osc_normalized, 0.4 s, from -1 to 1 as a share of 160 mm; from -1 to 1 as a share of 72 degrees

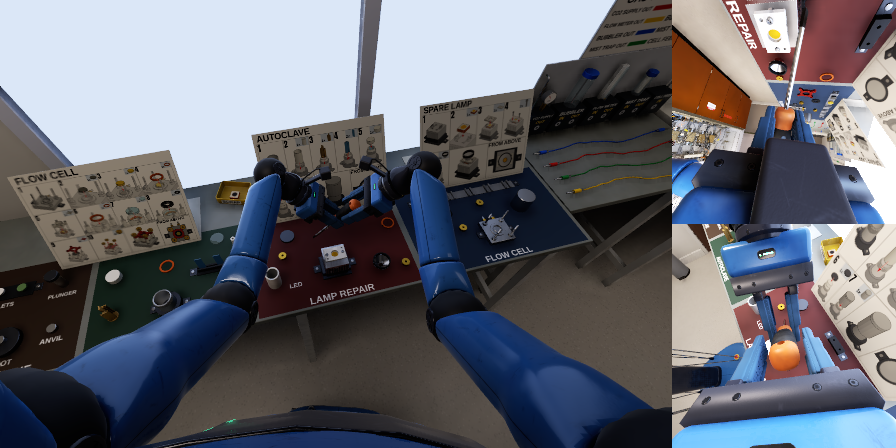R 610 0 245, 0 71 -71, 100 0 0, 50. L 609 28 206, 0 -70 -72, 100 1 -1, 27. Base. Camera 103 4 910, 57 3 -82, 6 -100 0

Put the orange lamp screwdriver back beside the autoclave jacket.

[0.002, -0.217, 0.218, 0.000, 0.000, 0.000, -0.07, 0.000, 0.000, 0.000, 0.000, 0.000, 0.000, 1.00, 0.000, 0.000, 0.000]
